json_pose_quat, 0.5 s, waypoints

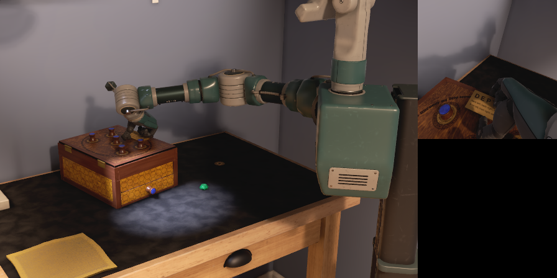R 679 -423 140, 36 -26 -90, -57 -82 1, 32, tips 16 14 108, 15 79 109, 6 43 69, -10 41 61, -22 40 55. Camera 148 1267 759, 16 -93 -34, -99 -17 0
{"arm": {"position": [0.679, -0.423, 0.140], "rotation": [0.074, 0.930, -0.288, 0.215], "gripper": 0.032, "thumb": [0.016, 0.014, 0.108], "index": [0.015, 0.079, 0.109], "middle": [0.006, 0.043, 0.069], "ring": [-0.010, 0.041, 0.061], "little": [-0.022, 0.040, 0.055]}}

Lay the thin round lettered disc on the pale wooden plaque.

{"arm": {"position": [0.680, -0.423, 0.143], "gripper": 0.033, "thumb": [0.015, 0.014, 0.108], "index": [0.015, 0.080, 0.109], "middle": [0.006, 0.044, 0.074], "ring": [-0.010, 0.040, 0.065], "little": [-0.021, 0.039, 0.059]}}
